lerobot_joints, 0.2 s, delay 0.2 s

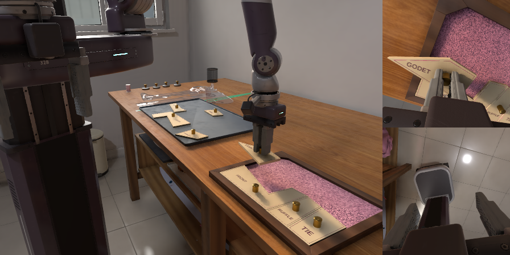R joints -4 5 28 130 0 18 4, 304 -174 276, 0 0 -100, 0 -100 0, 94. L joints 19 39 54 74 -2 13 61, 397 307 77, 0 1 -100, 98 -21 0, 14. Torso joints 851. Base. Camera 671 -324 380, -59 73 -34, 78 62 -3
{"right_j1.pos": -3.6, "right_j2.pos": 4.7, "right_j3.pos": 28.0, "right_j4.pos": 129.7, "right_j5.pos": -0.3, "right_j6.pos": 17.6, "right_j7.pos": 3.8, "right_grip.pos": 100, "left_j1.pos": 19.1, "left_j2.pos": 39.0, "left_j3.pos": 53.5, "left_j4.pos": 73.8, "left_j5.pos": -1.6, "left_j6.pos": 13.4, "left_j7.pos": 60.6, "left_grip.pos": 15, "t1.pos": 851.4, "forward.pos": 0.0, "left.pos": 0.0, "turn_left.pos": 0.0}

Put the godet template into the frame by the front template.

{"right_j1.pos": -3.5, "right_j2.pos": 4.6, "right_j3.pos": 28.1, "right_j4.pos": 129.8, "right_j5.pos": 0.0, "right_j6.pos": 17.6, "right_j7.pos": 3.6, "right_grip.pos": 100, "left_j1.pos": 11.5, "left_j2.pos": 49.1, "left_j3.pos": 48.5, "left_j4.pos": 64.4, "left_j5.pos": 0.3, "left_j6.pos": 17.5, "left_j7.pos": 66.4, "left_grip.pos": 0, "t1.pos": 851.4, "forward.pos": 0.1, "left.pos": 0.0, "turn_left.pos": 0.0}
